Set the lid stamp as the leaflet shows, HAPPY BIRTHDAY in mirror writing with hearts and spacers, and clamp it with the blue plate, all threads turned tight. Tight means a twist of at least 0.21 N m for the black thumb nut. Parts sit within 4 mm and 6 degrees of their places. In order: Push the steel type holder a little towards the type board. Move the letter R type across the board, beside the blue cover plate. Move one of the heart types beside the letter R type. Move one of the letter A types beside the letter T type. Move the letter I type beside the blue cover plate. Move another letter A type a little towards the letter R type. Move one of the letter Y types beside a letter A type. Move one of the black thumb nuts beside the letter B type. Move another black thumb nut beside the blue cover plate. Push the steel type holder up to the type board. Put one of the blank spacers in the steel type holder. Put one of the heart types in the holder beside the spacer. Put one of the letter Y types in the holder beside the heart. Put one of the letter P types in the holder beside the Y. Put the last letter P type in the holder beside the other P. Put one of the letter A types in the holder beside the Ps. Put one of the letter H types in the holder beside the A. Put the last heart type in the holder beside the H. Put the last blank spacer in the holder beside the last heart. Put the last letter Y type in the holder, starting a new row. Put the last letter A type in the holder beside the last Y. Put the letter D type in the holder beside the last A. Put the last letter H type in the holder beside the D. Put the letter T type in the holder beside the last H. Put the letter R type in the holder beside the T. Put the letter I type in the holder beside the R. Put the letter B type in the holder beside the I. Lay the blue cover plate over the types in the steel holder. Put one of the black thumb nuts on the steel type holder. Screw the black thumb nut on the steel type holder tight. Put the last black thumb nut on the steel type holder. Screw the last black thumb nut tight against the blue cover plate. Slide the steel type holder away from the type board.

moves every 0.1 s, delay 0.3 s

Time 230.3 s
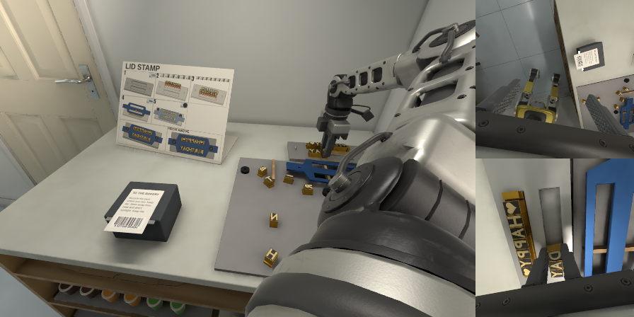C535 R569599394500600501500501400021e574516327 L428505288500600500558500581110e441475221 E445535

R493505494
R494505495
R496504497
R497502498497500501500
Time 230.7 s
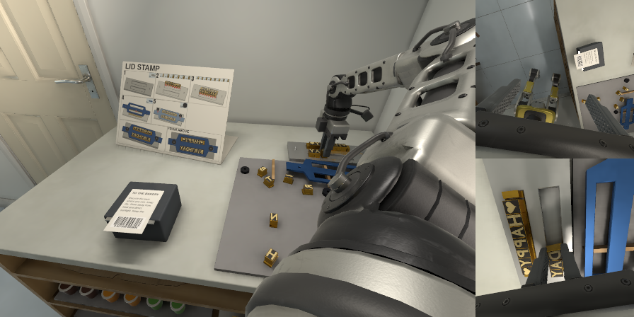C535 R568599394501600502500502400021e574515327 L428505288500600500558500581110e441475221 E445535

R498501500
R500502500
R500503501
hold
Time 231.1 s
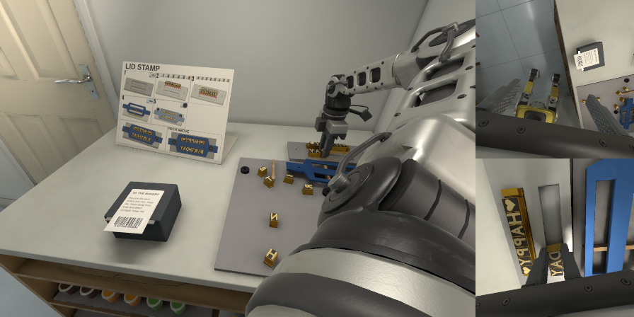C535 R568599394501600502500502400021e574516327 L428505288500600500558500581110e441475221 E445535

R501504501
R500504501
R499504501
R499504502
